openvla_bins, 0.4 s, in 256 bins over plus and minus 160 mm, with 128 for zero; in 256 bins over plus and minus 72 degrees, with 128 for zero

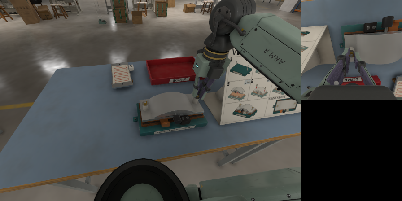R 185 -30 449, 0 67 74, -100 6 -6, 12. Base. Head -10 48. Camera 1285, 0 -67 -74

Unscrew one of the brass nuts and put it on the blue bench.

128 128 127 128 74 68 5 128 128 128 128 128
